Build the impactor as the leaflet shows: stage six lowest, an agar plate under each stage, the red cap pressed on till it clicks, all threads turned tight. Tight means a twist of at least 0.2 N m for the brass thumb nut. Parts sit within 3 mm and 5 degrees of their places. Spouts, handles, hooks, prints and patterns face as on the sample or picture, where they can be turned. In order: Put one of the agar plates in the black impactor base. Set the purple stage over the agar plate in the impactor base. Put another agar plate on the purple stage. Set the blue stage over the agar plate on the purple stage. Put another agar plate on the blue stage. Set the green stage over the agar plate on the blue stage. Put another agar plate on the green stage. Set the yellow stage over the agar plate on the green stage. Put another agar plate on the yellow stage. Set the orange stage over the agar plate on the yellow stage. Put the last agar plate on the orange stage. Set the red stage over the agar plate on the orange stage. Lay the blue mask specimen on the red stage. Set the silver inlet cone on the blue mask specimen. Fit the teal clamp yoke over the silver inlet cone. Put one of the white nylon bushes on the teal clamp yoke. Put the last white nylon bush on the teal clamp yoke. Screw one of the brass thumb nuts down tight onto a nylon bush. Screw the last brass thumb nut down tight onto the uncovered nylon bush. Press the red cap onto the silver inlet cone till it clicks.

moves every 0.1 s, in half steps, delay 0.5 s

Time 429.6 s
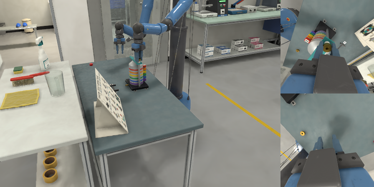C529 R449666737499597476400500506034e498639808 L491649644500600500422500437028e545599703

L500500502500610500500
L500500502500610500500
L502500502500608500500
L502500502500608500500
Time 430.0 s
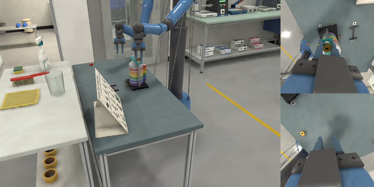C529 R449666737499597476400500506034e498639808 L491649644500600500401500516028e545599703

L502500502500610500500
L502500502500610500500
L502500502500610500500
L502500502500608500500
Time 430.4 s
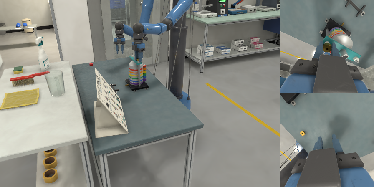C529 R449666737499597476400500506034e498639808 L491649644500600500445500584028e545598702

L502500502500608500500
L502500500500610500500
L502500500500610500500
L502500500500610500500
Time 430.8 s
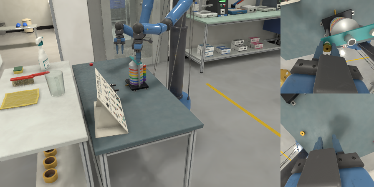C529 R449666737499597476400500506034e498639808 L491649644500600500525500597028e545598702

L502500500500608500500
L500500500500608500500
L500500500500602500500
L500500500500564500500
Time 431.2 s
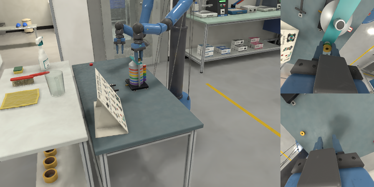C529 R449666737499597475400500506034e498639808 L491649644500600500593500537028e545598702

L500500500500522500500
hold
hold
L500500500500500500510
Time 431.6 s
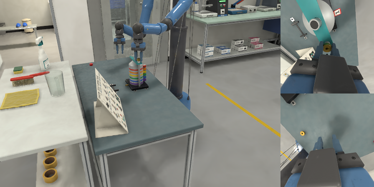C529 R449666737499597475400500506034e498639808 L491649644500600500591500459028e545598702

hold
hold
hold
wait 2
L502498500500474500500
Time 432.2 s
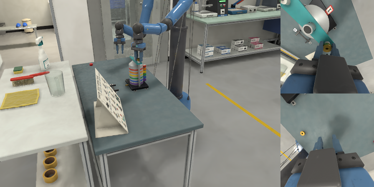C529 R449666737499597476400500506034e498639808 L491649644500600500587500450028e545598702

L502498500500430500500
L500498500500402500500
L500498502500392500500
L500498502500390500500
L500500500500390500500
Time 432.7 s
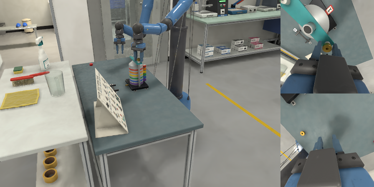C529 R449666737499597476400500506034e498639808 L491649644500600500587500450038e545598702

L500500500500392500500
L500500500500392500500
L500498500500390500500
L500498500500390500500
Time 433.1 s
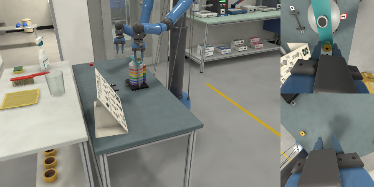C529 R449666737499597476400500506034e498639808 L491649644500600500599500513038e545598702

L500498502500392500500
L500500502500392500500
L500500500500390500500
L502500500500390500500
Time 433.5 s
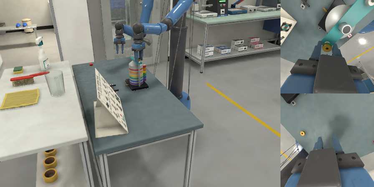C529 R449666737499597476400500506034e498639808 L491649644500600500557500582038e545598702

L502498500500390500500
L500500500500390500500
L500500500500392500500
L500500502500392500500
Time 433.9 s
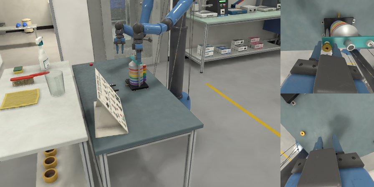C529 R449666737499597476400500506034e498639808 L491649644500600500468500595038e545598702

L500498502500390500500
L500498500500390500500
L500498500500390500500
L502500500500392500500
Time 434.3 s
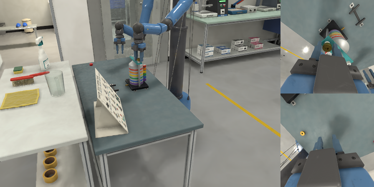C529 R449666737499597476400500506034e498639808 L491649644500600500408500540038e545598703

L502500500500392500500
L500500500500390500500
L500498500498390500500
L500498500498392500500
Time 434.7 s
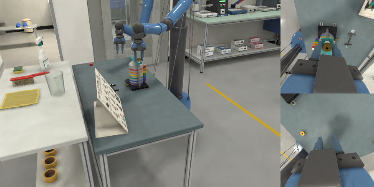C529 R449666737499597476400500506034e498639808 L491649644500600500405500468038e545598703

L500500502500392500500
L500500500500390500500
L500498500500416500500
L500498500500460500500
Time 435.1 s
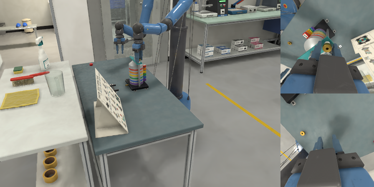C529 R449666737499597476400500506034e498639808 L491649644500600500460500408038e545598702

hold
hold
L500500500498500500493
hold
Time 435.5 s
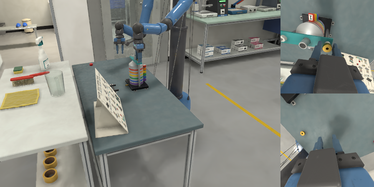C529 R449666737499597476400500506034e498639808 L491649644501600500548500412038e545598702

hold
hold
L502498500500500500493
hold
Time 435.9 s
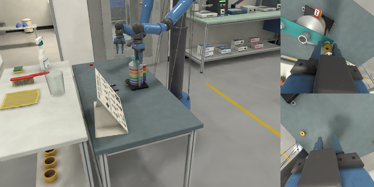C529 R449666737499597476400500506034e498639808 L491649644501600500556500417038e545598702

hold
hold
L500498502500526500493
L500498502502570500504
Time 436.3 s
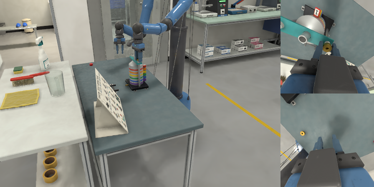C529 R449666737499597476400500506034e498639808 L491649644501600499556499417031e545598703

L500498502502598500500
L502498502500606500500
L502498502500610500500
L502498502502610500500
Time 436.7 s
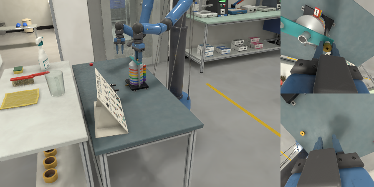C529 R449666737499597476400500506034e498639808 L491649644501600499549499413028e545598703

L502498500502608500500
L502498500502608500500
L500498500500610500500
L500498500500610500500
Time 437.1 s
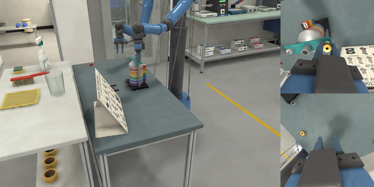C529 R449666737499597476400500506034e498639808 L491649644500600499484499401028e545599703

L500498500500610500500
L500498500500608498500
L500498500500608498500
L500498500500610498500
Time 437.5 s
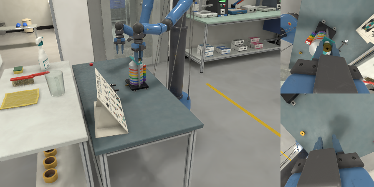C529 R449666738499597475400500506034e498639808 L491649644500600499416499446028e545599703

L500498500500610500500
L500498500500610500500
L500498500500610500500
L500500500500610500500
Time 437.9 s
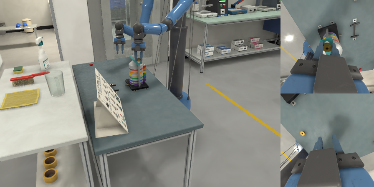C529 R449666737499597476400500506034e498639808 L491649644499600500403499525028e545599703

L500500500498608500500
L500500500498608500500
L500500502500610500500
L500500502498610500500
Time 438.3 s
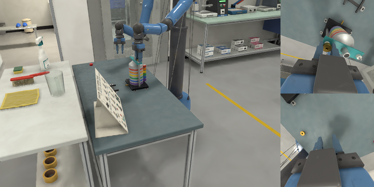C529 R449666737499597476400500506034e498639808 L491649644499600501454499589028e545598702

L500500502498610500500
L500500502500610500500
L500500502500608500500
L500500502500608500500
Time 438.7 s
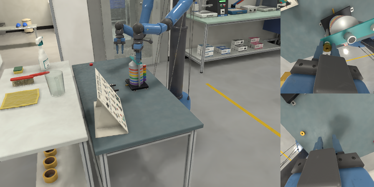C529 R449666737499597476400500506034e498639808 L491649644500600501535499594028e545598702

L500500502500610500500
L500500502500610500500
L500500502500584500500
L502500502500540500500
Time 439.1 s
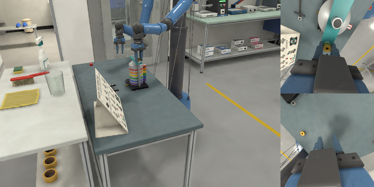C529 R449666737499597476400500506034e498639808 L491649644501600500596499528028e545598702

hold
hold
L500500502500500500510
hold
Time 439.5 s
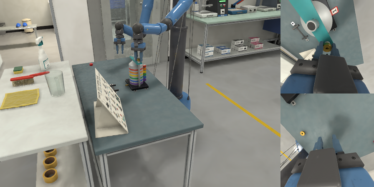C529 R449666737499597476400500506034e498639808 L491649644501600500591499459028e545598702

hold
hold
hold
L502498500
L502498500500490502500
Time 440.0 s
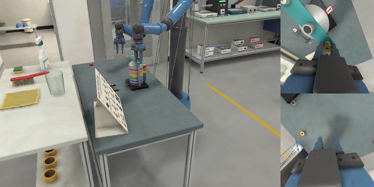C529 R449666737499597476400500506034e498639808 L491649644501600500586499449028e545598702

L502498498500452502500
L500498500500412500500
L500500500500396500500
L500500500500392500500
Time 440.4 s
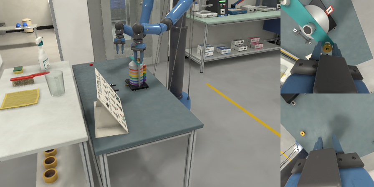C529 R449666737499597476400500506034e498639808 L491649644501600500586499449038e545598703

L500498500500390500500
L500498500500390500500
L500498500500390500500
L500500500500392500500
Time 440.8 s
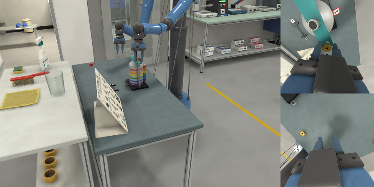C529 R449666737499597476400500506034e498639808 L491649644500600500598500483038e545598702

L500500502500392500500
L500498502500390500500
L500498500500390500500
L500500500500392500500
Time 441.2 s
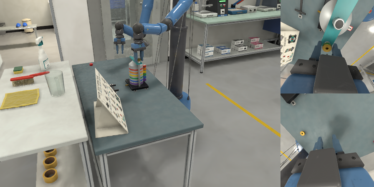C529 R449666737499597476400500506034e498639808 L491649644500600500579500561038e545598702

L500500500500392500500
L500498500500390500500
L500498500500390500500
L502498500500390502500
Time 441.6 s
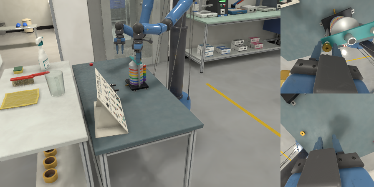C529 R449666737499597476400500506034e498639808 L491649644500600500508500600038e545598703

L502500500500390502500
L500500500500392500500
L500500500500392500500
L500498500500390500500
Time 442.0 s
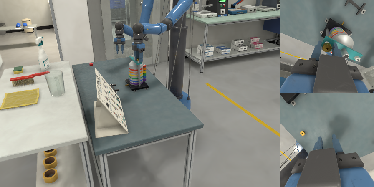C529 R449666737499597476400500506034e498639808 L491649644500600500432500573038e545598702

L500500502500390500500
L500500502500392500500
L502500500500392500500
L502498500500390500500
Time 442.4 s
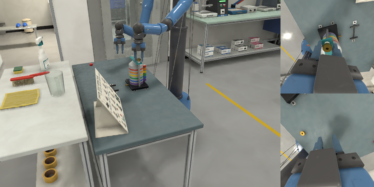C529 R449666737499597476400500506034e498639808 L491649644500600500400500499038e545598702

L500498500500390500500
L500498500500390500500
L500498500500390500500
L500500500498398500500
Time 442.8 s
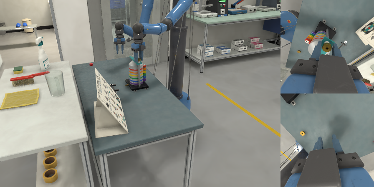C529 R449666737499597476400500506034e498639808 L491649644500600500433500426038e545598703

L500500500498438500500
L500500502500478500500
hold
L500498500500502500493
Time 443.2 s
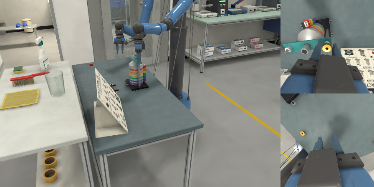C529 R449666737499597476400500506034e498639808 L491649644501600500511500401038e545598702

hold
L500500500500500500500
hold
L500498500500500500493
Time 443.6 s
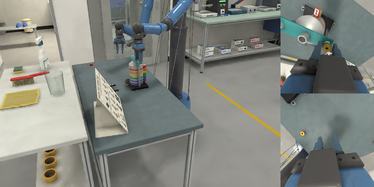C529 R449666737499597476400500506034e498639808 L491649644501600500556500417038e545598702

hold
L502498500500508500500
L502498500500544500500
L502498500500584500493
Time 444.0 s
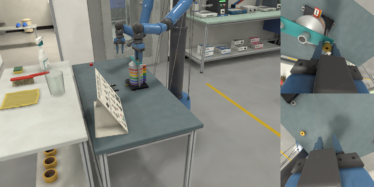C529 R449666737499597476400500506034e498639808 L491649644501600500556500417031e545598702

L500498500500602500504
L500498500500606500500
L500498500500606500500
L502498500500604500500
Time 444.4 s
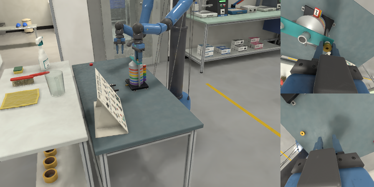C529 R449666737499597476400500506034e498639808 L491649644501600500554500416028e545598702

L502498500500606500500
L502498500500606500500
L502498500500606500500
L500498500500606500500
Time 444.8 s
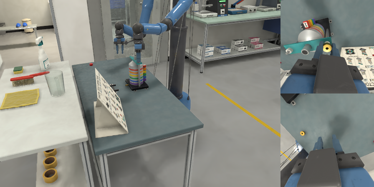C529 R449666737499597476400500506034e498639808 L491649644500600500476500403028e545598703

L500498500500606500500
L500498498500606500500
L500498498500606500500
L500498498500604500500
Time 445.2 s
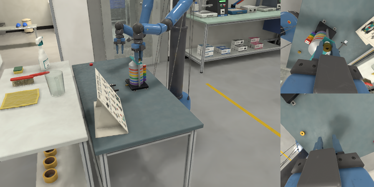C529 R449666737499597476400500506034e498639808 L491649644500600499419500442028e545599703

L500498500500604500500
L500498500500606500500
L500498500500606500500
L500498500500606500500
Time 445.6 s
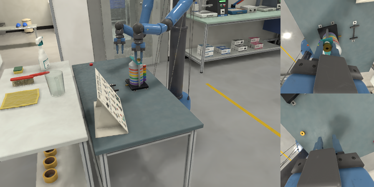C529 R449666737499597475400500506034e498639808 L491649644500600500402500518028e545599703

L500498500500606500500
L500498500500606500500
L500498500500606500500
L500498500500598500500
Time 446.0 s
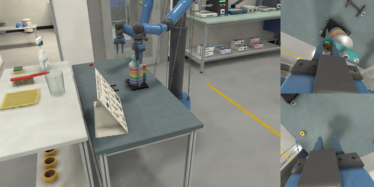C529 R449666737499597476400500506034e498639808 L491649644499600500453500588028e545599702

L500498500500560500500
L500498500500522500500
hold
hold
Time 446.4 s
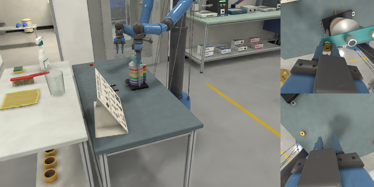C529 R449666737499597476400500506034e498639808 L491649644500600500522500598028e545598702

hold
hold
L500498500500538500500
L500498500500576500500
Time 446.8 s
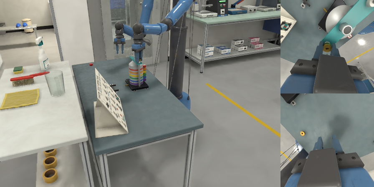C529 R449666737499597476400500506034e498639808 L491649644500600501564500577028e545598702

L500498500500590500500
L500498500500590500500
L500498500500590500500
L500498500500592500500
L500498500500592500500
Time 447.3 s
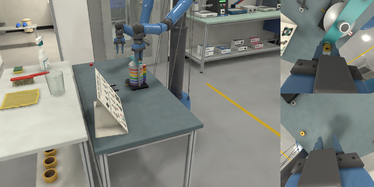C529 R449666737499597476400500506034e498639808 L491649644500600501578500562028e545598702

L500498500500586500500
L502498500500552500500
L502498500500518500500
hold
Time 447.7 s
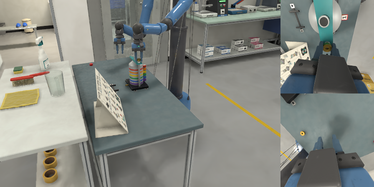C529 R449666737499597476400500506034e498639808 L491649644500600500600500498028e545598702

hold
hold
hold
hold
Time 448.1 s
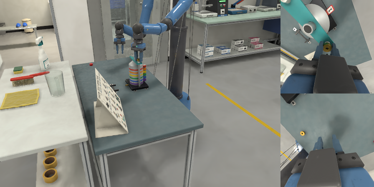C529 R449666737499597476400500506034e498639808 L491649644501600500587500451028e545598702

hold
L502496500
hold
hold
L502496500500500500510
L502496500500500500509
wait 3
L502500502
L500500502500476500500
L500500500500432500500
